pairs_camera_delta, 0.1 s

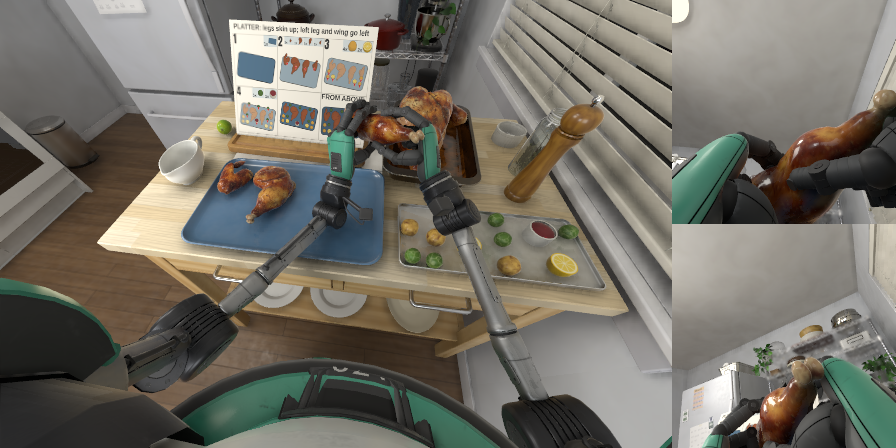R 94 -187 473, -81 -43 40, 32 -89 -32, 37, tips 14 20 124, 24 77 126, 5 68 125, -10 43 56, -22 42 51. L 80 -220 512, 65 -71 28, 39 62 68, 54, tips 16 -10 125, 24 -75 125, 6 -83 125, -10 -40 63, -22 -39 58. Base. Head 9 50. Camera 479, -1 -60 -80

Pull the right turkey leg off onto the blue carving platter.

R: position x=+0 y=+0 z=-1 rotation rx=+0.0 ry=-0.2 rz=-0.1 grip=-7 thumb thumb_x=+0 thumb_y=+0 thumb_z=+0 index index_x=+0 index_y=+0 index_z=+0 ring ring_x=+0 ring_y=+0 ring_z=+0 little little_x=+0 little_y=+0 little_z=+0 | L: position x=+0 y=+0 z=+0 rotation rx=+0.1 ry=+0.1 rz=+0.0 grip=-19 thumb thumb_x=+3 thumb_y=-46 thumb_z=-13 index index_x=-3 index_y=+24 index_z=-6 middle middle_x=-1 middle_y=+25 middle_z=-7 ring ring_x=+0 ring_y=+0 ring_z=-3 little little_x=+1 little_y=+0 little_z=-2 | base forward=+0 left=+0 turn_left=+0.0
